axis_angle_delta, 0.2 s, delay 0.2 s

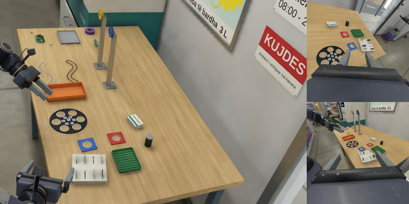R 354 -237 245, 57 78 -27, 81 -59 2, 110. L 462 154 200, 57 -65 -50, -60 -75 29, 47. Camera 126 -936 1109, 48 62 -61, 85 -49 18

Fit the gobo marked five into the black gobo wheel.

right position: 0.0 0.0 0.0; rotation: 0.39 -0.78 0.50 0.1
left position: 3.1 -8.1 -3.0; rotation: 0.75 0.25 0.61 6.9
